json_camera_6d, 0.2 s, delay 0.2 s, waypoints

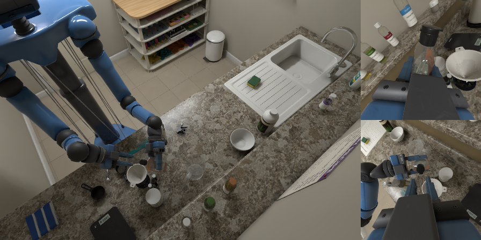R -227 182 902, 71 28 65, -1 92 -39, 26. L -122 232 975, 4 97 -24, -76 19 63, 41. Base. Camera 1215, -4 -52 -86
{"right": {"position": [-0.227, 0.182, 0.902], "rotation": [0.704, -0.264, -0.659, -0.015, 0.922, -0.386], "gripper": 0.026}, "left": {"position": [-0.122, 0.232, 0.975], "rotation": [-0.654, -0.152, -0.741, -0.755, 0.186, 0.628], "gripper": 0.041}, "base": [0.000, 0.000, 0.000]}

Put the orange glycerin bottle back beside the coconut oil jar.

{"right": {"position": [-0.323, 0.178, 0.932], "rotation": [0.558, -0.369, -0.743, -0.001, 0.895, -0.445], "gripper": 0.050}, "left": {"position": [-0.186, 0.202, 0.940], "rotation": [-0.565, -0.246, -0.788, -0.813, 0.001, 0.582], "gripper": 0.036}, "base": [0.000, 0.000, 0.000]}
